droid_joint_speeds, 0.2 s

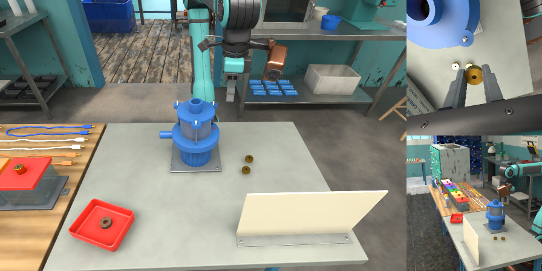R joints -9 -29 117 1 91 -73, 360 50 238, 0 1 -100, -99 14 0, 24. Camera 927 -60 582, -75 4 -66, 4 100 2

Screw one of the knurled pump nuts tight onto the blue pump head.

[0.71, 0.00, -0.14, 0.03, 0.12, -2.08, 0.87]
